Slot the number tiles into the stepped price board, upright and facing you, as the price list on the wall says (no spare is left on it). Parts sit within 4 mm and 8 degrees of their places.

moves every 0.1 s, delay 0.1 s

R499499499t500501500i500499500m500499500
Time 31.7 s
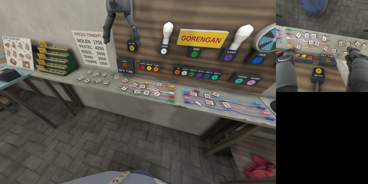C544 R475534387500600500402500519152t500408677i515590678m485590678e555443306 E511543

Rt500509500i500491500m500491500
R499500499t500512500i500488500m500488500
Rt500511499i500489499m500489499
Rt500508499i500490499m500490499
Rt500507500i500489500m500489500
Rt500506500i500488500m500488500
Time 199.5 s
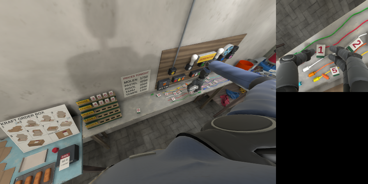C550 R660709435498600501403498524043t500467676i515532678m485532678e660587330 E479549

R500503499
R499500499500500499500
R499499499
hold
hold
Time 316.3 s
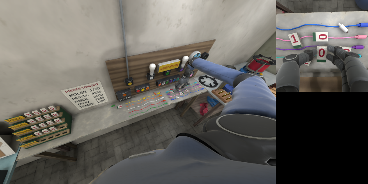C550 R624708442500600500404500471028t500474676i515524678m485525678e650591342 E479549

hold
hold
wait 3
R500497499
hold
hold
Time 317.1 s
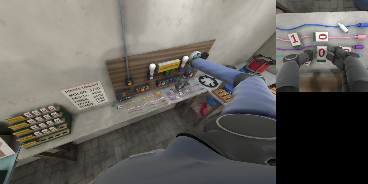C550 R624708442500600500404500471028t500474676i515524678m485525678e649591342 E479549

R499498498
B500502500
B500508500
B500516500
B500525500
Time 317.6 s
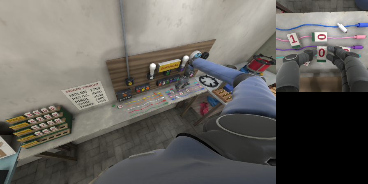C550 R623708442500600500404500471028t500474676i515524678m485525678e649591341 E479549

B499534500
B499542499
B500549499
B500555500
B499560500
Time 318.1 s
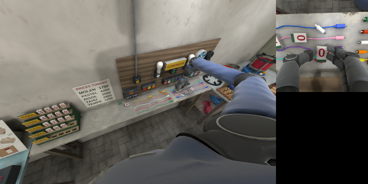C550 R623707442500600500404500471028t500474676i515524678m485525678e652591343 E479549

B499564499
B499568499
B499571500
B499572500
B499572500
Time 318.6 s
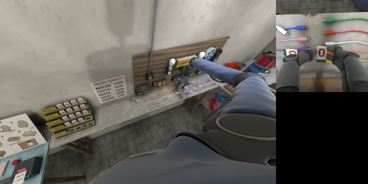C550 R624707442500600500404500471028t500474676i515524678m485525678e653591343 E479549

B499570499
B500568499
B500565500
B499560500
B499555500
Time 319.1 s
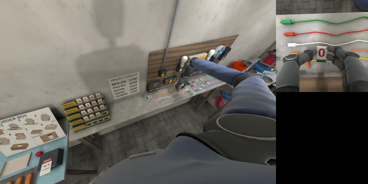C550 R624708442500600500404500471028t500474676i515524678m485525678e653591343 E479549

B499549500
B500542499
B500533499
B500525500
B499517500
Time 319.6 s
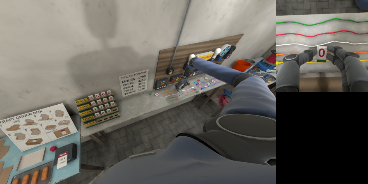C550 R625707443500600500404500471028t500474676i515524678m485525678e652591343 E479549

hold
hold
hold
hold
hold
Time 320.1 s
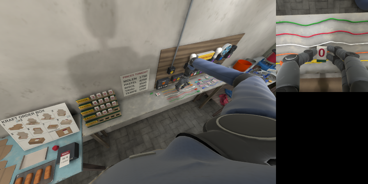C550 R624708442500600500404500471028t500474676i515524678m485525678e649591342 E479549

hold
hold
hold
hold
R494497496500502502500
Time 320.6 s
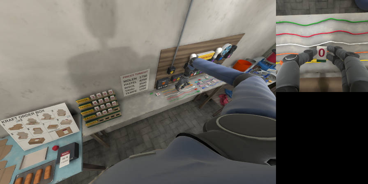C550 R624707442500600500404500471028t500474676i515524678m485525678e650591342 E479549

R487495492501504505500
R476492485501508509500
R465491478500512514500
R455490474499515517500
R449491472498517520500
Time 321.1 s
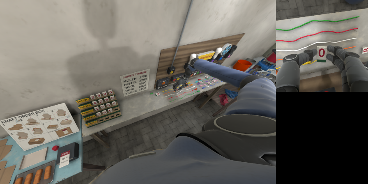C550 R612705436485599502402485485028t500474676i515524678m485525678e655589336 E479549

R446493471497518521500
R445495471496517521500
R443496472495517521500
R444496473494518522500
R444496473493518522500e510500483
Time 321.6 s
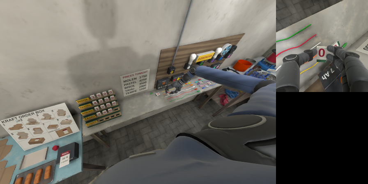C550 R582702422453588505414453517028t500474676i515524678m485525678e663588325 E479549

R444497472493517521500
R444497472493517521500
R443497472493517522500
R443496471493517522500
R444496470492518521500
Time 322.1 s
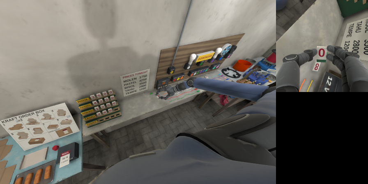C550 R551701408427567514446431548028t500474676i515524678m485525678e668589316 E479549

R444496470492518521500
R443495470492518522500
R444496469492519523500e494544474
R444495469492520523500e490552469
R445495469493520522500e484561464
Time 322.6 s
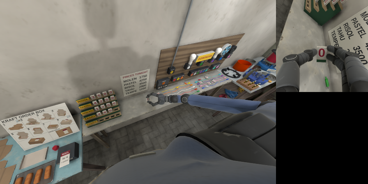C550 R521698393414539532493429570028t500474676i515524678m485525678e668605305 E479549

R446495469493519522500e478563463
R449495471493518521500e473563463
R453495473494517519500e469562461
R453496473494517518500e465559468
R448494471493519520500e456557480
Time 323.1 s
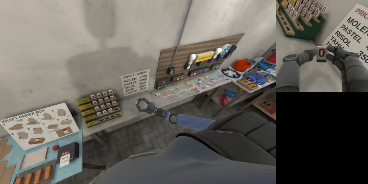C550 R495695379418514556541445573028t500474676i515524678m485525678e656637287 E479549

R444493470492520521500e446558489
R445493470492520521500e439557493
R447494471492519520500e433554495
R450494474493517518500e429549497
R452494477494516516500e426544500
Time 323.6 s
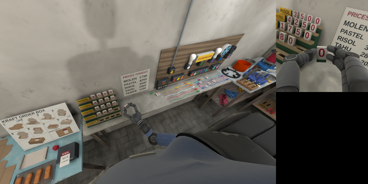C550 R468692365440498580578478558028t500474676i515524678m485525678e627666281 E479549

R454494481494515515500e425539496
R456496486494514513500e426535483
R463498492495511511500
R476500499497507507500
R487501504
